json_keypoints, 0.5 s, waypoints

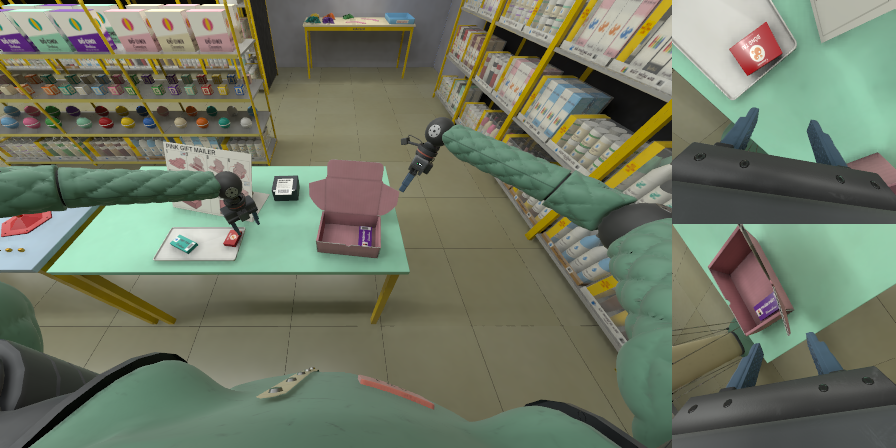R 814 -179 235, -21 35 -91, 90 -29 -32, 61. L 651 408 114, 0 0 -100, 71 -70 1, 69. Base. Head 6 50. Camera 142 10 792, 63 7 -77, 10 -99 0
{"right": {"points": [839.4, -220.3, 344.5, 777.2, -166.6, 248.1, 850.1, -190.4, 221.9]}, "left": {"points": [650.6, 408.2, 233.8, 682.6, 376.7, 114.1, 619.4, 438.7, 113.6]}, "base": [0.0, 0.0, 0.000], "head": [0.103, 0.871]}

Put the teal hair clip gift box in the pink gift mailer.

{"right": {"points": [839.4, -220.5, 344.7, 777.3, -166.8, 248.2, 850.1, -190.6, 222.1]}, "left": {"points": [621.4, 602.4, 230.0, 663.0, 583.3, 110.0, 579.7, 621.3, 110.0]}}
